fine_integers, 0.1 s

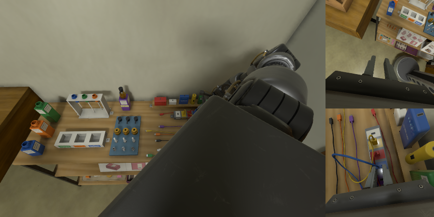R 298 -613 52, 37 35 -86, 68 -73 -1, 16. L 454 533 357, 39 -30 -87, -60 -80 0, 25. Base. Head -48 53. Camera 100 -56 813, 40 -45 -80, -74 -67 0
29788,-61251,5238,-26509,-10453,-7274,1585,45446,53326,35727,27341,-9192,7270,2472,0,0,0,-8367,9268

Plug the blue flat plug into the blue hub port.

29703,-61306,5026,-26610,-10475,-7232,0,45402,53398,35737,27337,-9189,7277,2472,13,0,1,-8355,9268
